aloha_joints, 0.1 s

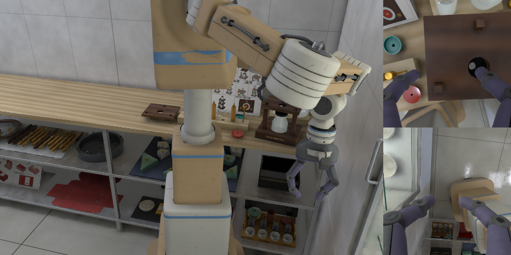R joints 70 67 -90 118 -84 -18 -27, 262 -422 293, -4 -11 -99, -98 21 2, 33, tips 0 -25 146, 0 25 146. L joints 3 20 -25 96 33 -89 146, 354 363 183, 16 29 -94, 89 -46 1, 81, tips 0 49 146, 0 -48 146. Torso joints 762. Base. Camera -27 -1052 838, 1 87 -49, 100 -1 0
[0.059, 0.340, -0.445, 1.669, 0.574, -1.553, 2.541, 0.64, 0.000, 0.049, 0.146, 0.000, -0.048, 0.146, 1.214, 1.170, -1.569, 2.065, -1.459, -0.319, -0.467, 0.26, 0.000, -0.025, 0.146, 0.000, 0.025, 0.146, 0.762, 0.000, 0.000, 0.000]

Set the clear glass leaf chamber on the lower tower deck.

[0.080, 0.412, -0.504, 1.792, 0.602, -1.676, 2.569, 0.64, 0.000, 0.049, 0.146, 0.000, -0.048, 0.146, 1.214, 1.169, -1.569, 2.065, -1.459, -0.319, -0.467, 0.26, 0.000, -0.026, 0.146, 0.000, 0.024, 0.146, 0.762, 0.000, 0.000, 0.000]
